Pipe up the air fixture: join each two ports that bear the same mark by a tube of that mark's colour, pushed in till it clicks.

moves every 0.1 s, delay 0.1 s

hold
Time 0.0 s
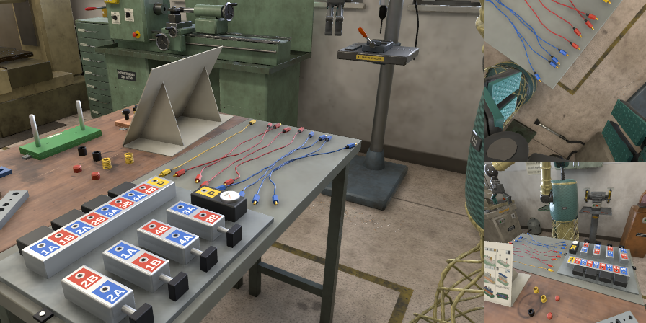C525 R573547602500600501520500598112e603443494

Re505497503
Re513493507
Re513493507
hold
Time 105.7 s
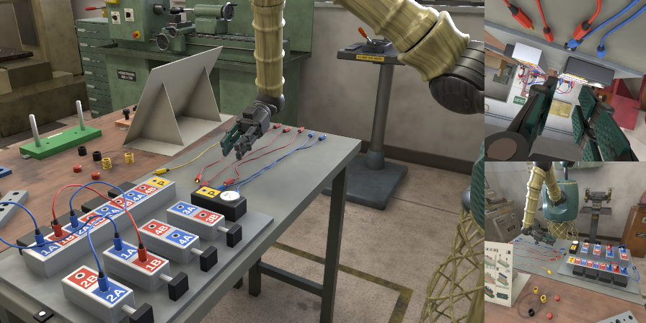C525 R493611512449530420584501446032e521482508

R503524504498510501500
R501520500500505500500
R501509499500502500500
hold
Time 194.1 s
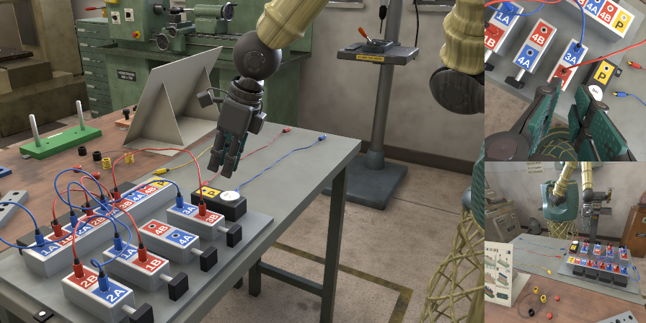C525 R489588444473596511534498594022e585445423

R504499517494512486500
R502502518493513486510
R502503518493513487500
R502503518493512488500
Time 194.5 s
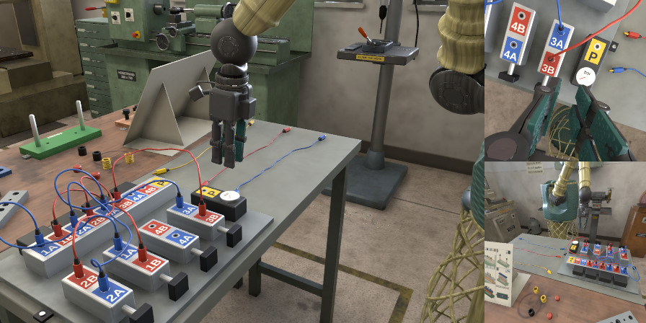C525 R491588452495600504550499586031e579445429

R502504517492512488500
R501505518491512488500
R501506518490512489500e472504531
R500506518490513490500e473505532
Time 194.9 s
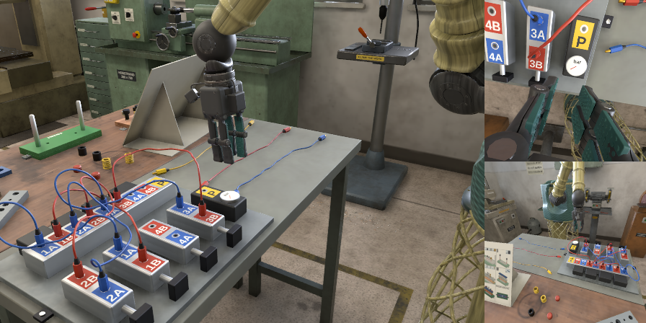C525 R491590459512599491565499576032e567446441

R501506518490513490500
R501506519489512490500
R501506520489512491500
R501507520489512492500
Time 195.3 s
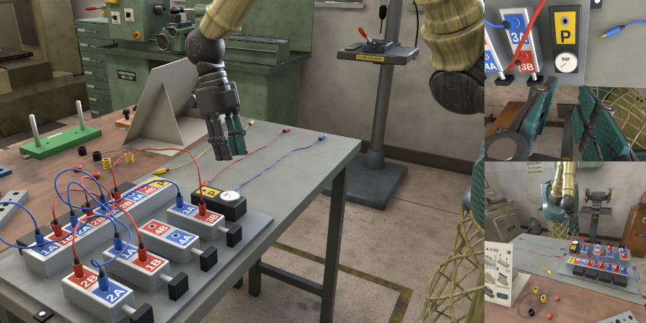C525 R492592467522594474577499564032e555448457

R501507519488512492500
R502507519487512492500
R502508520487512493500
R502509520487512494500
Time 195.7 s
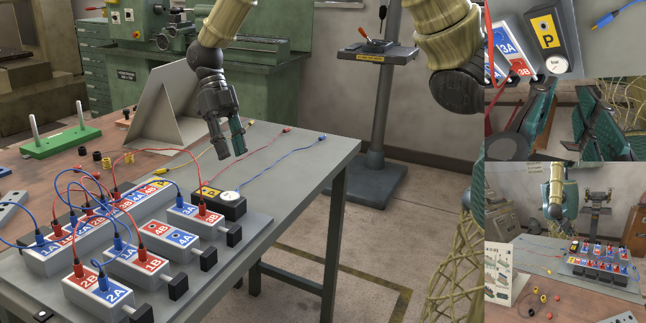C525 R492596477527583450589499546032e546452477

R502509520487512495500
R503510520487512495500e489516544
R503510520486513496500e485519530
R502511519486513497500e484520525
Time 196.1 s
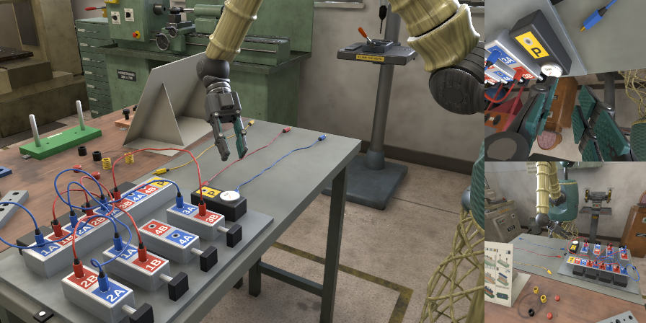C525 R493600485523570433595500532032e541458499

R502512518486512497500e483522524
R503513519486512498500e486524532
R504515518486512498500e487526532
R504516516485512499500e485528529
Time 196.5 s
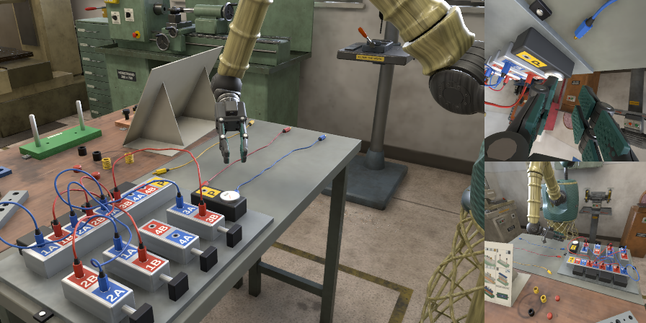C525 R494606494509551414599500511032e534468511

R503518513485513500500e487530533
R503520509487512500500e486531528
R503522506490509500500e485531519
R501519502493506501500e489525515
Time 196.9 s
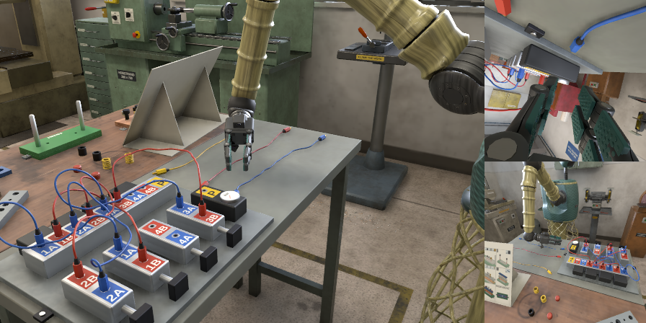C525 R495615500493532406600500493032e528481524

R501510499e495513509
Re499503503
hold
hold
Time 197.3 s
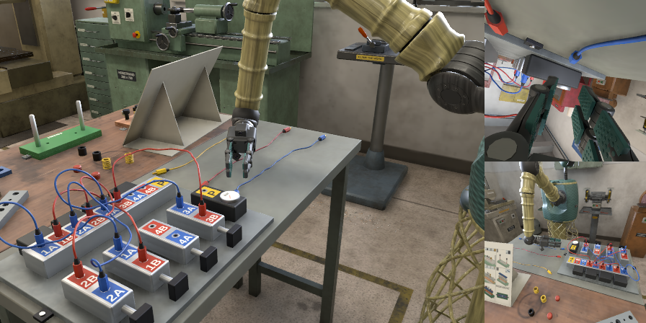C525 R495619500489528404599500489032e525487528

R501499498
hold
R501499499
hold
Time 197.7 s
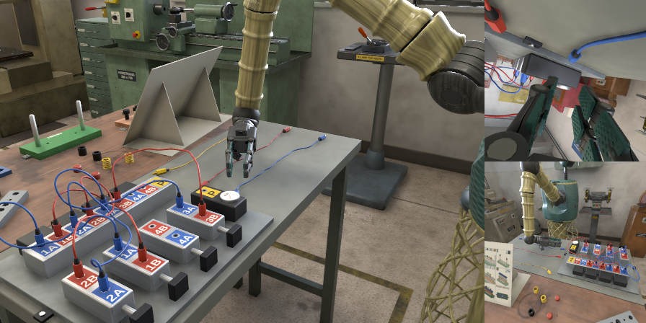C525 R496619500489528405599500489032e525487527

hold
R499501501
hold
R501500499500500500490
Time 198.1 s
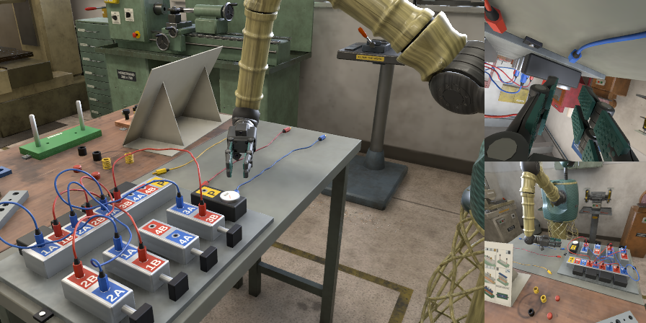C525 R495619500490528405599500489032e525488528

R501505494
R499512490500501500500
R499517490
R499518493500501500500
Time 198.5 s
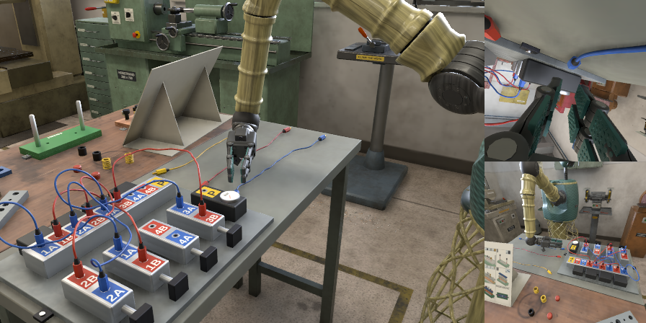C525 R495623497489528405599500488022e524490529

R499517497
R499516499
R500510499
R501504498
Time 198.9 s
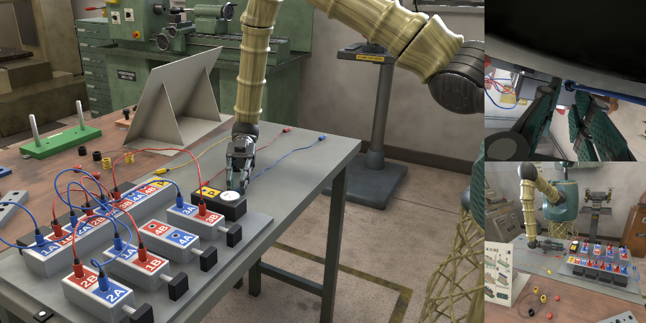C525 R494630496488527404599500488022e522496533

R501502498501501500490
R501503498501500500479
R500503499501500500500
hold
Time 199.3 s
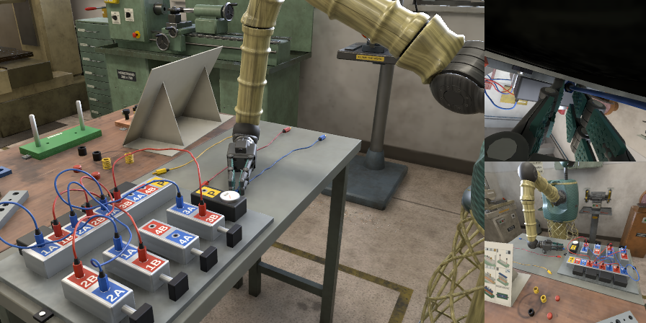C525 R495630496488527404599500488015e522497533

hold
hold
R496491500503500500500
R494479499505499500500
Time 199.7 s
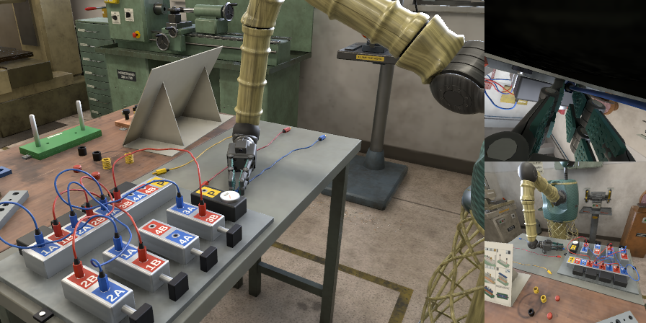C525 R495630496488528405599500488014e522497533

R495473497511497499500
R497473495516495499500e505460446
R497474493518494499500
R498477491518494499500
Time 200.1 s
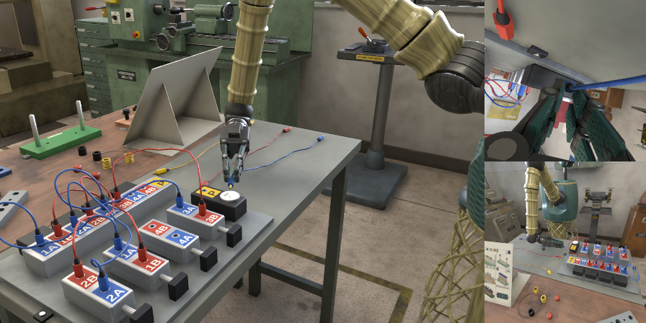C525 R491620496493544411600500493014e524482517

R497479493518495499500
R494480495518494500500
R491483496518494500500
R487486499518494500500e503493445
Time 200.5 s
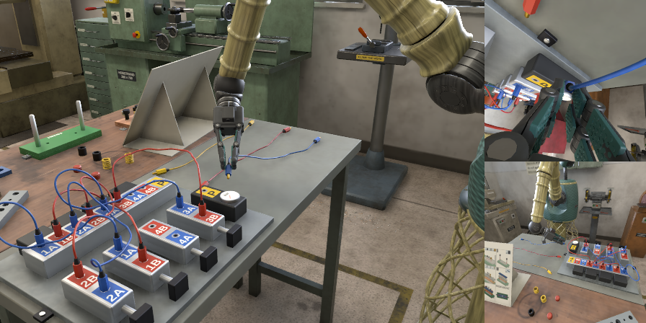C525 R489610493501567426600500501014e530468491

R483489502518493501500
R481493505517492501500
R482493503516492501500
R483492500517492503500
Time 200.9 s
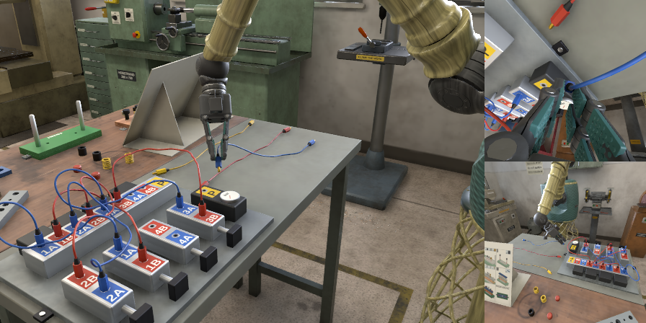C525 R482605494507584447599499512014e532466468

R482495500517491504500
R480498501516491504500e500513457
R479502504515490504500
R479504504515489504500
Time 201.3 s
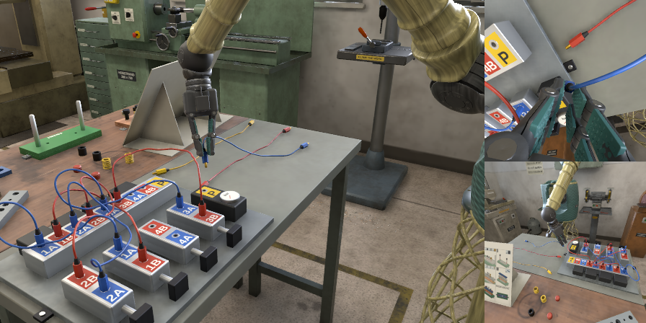C525 R473603494508595470597500526014e533469449

R479504503514488505500
R479504502513488506500
R478504500512487506500
R476505497512486506500
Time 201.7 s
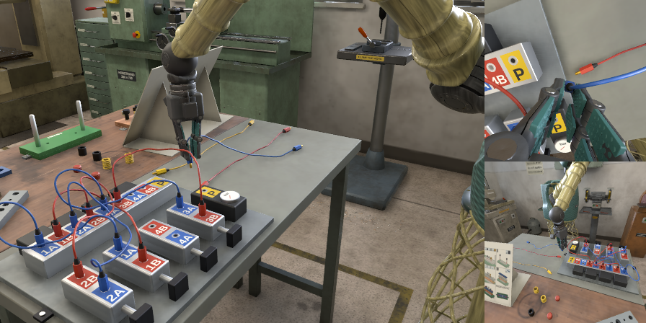C525 R464605496505600491590500543014e532475436

R475504490511485507500
R475504485510485507500e503511476
R476503480508485507500e504510477
R476503475507484507500
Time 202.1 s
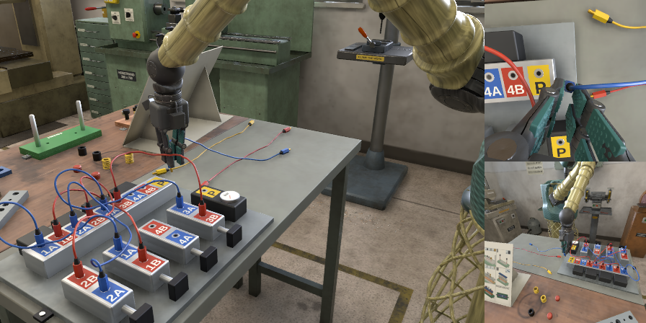C525 R452607491496600507578499562014e532481426

R478503472507484507500
R480502470506484508500
R480501468505485507500
R480501467504488506500e507505485
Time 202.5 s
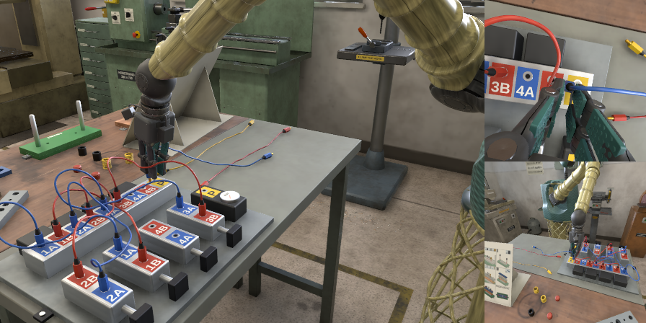C525 R443609479483597514561499579014e535483419

R482501471502493503500e504510485
R486501476e502510487
R493500487
hold
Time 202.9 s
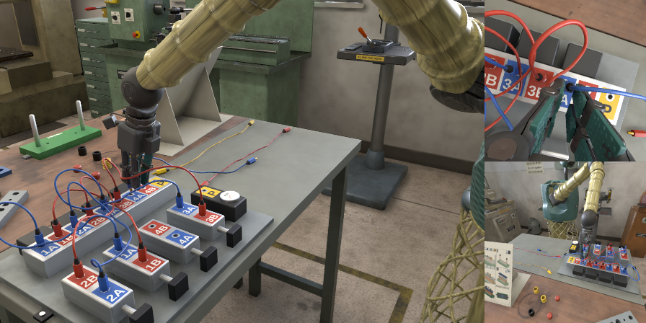C525 R435609467478596516554499584014e537487412

hold
R500499500
hold
hold
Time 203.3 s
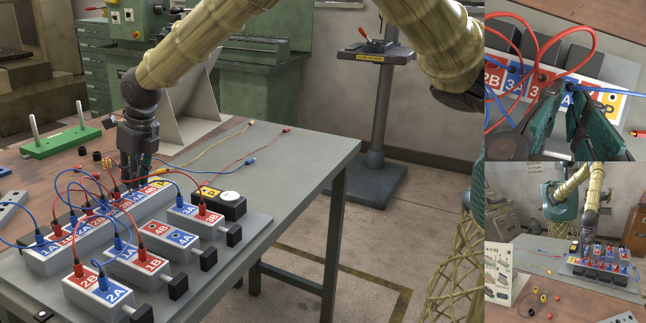C525 R435609467478596515554499584014e537487412

R500499501
R500499502
R500502501
R501504500
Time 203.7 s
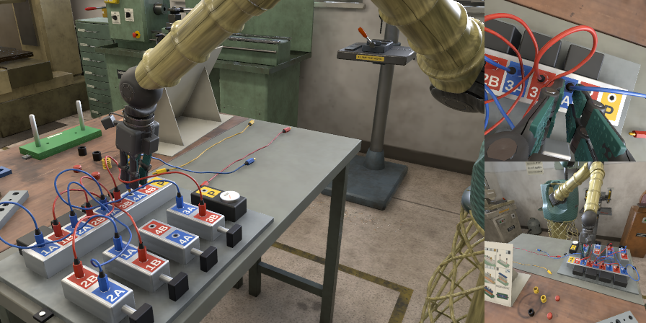C525 R435609467478596515554499584014e537487412

R501505500
R500504500
R500504500
R501504500
